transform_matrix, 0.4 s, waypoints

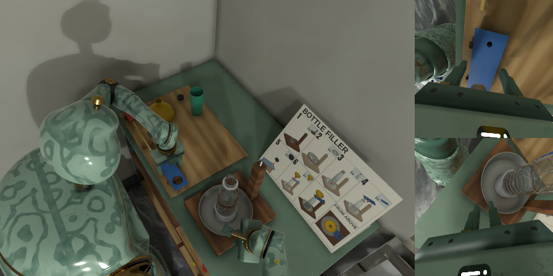R 394 -193 915, -2 46 -89, 59 72 36, 20. L 356 181 839, -1 -1 -100, 100 -1 -1, 74. Base. Camera 132 -391 1845, 34 49 -80, 84 -54 2
right matrix: -0.808 0.589 -0.016 0.394 0.517 0.723 0.458 -0.193 0.281 0.362 -0.889 0.915; gripper: 0.020
left matrix: 0.011 1.000 -0.009 0.356 1.000 -0.011 -0.006 0.181 -0.006 -0.009 -1.000 0.839; gripper: 0.074
base: 0.000 0.000 0.000

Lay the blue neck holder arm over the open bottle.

left matrix: 0.010 1.000 -0.006 0.356 1.000 -0.010 -0.007 0.181 -0.007 -0.006 -1.000 0.832
